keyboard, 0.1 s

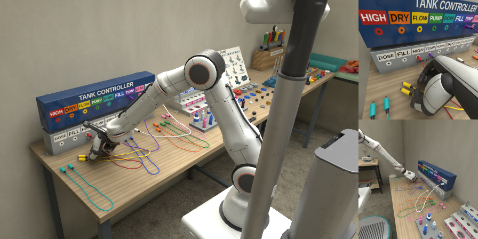R -349 728 1009, -51 86 -5, -8 0 100, 7, tips 25 46 155, 25 87 157, 9 62 105, -14 57 94, -30 55 84. Base. Camera 746, 3 46 89, 100 -6 0

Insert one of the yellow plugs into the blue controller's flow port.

> a3 f5 q1
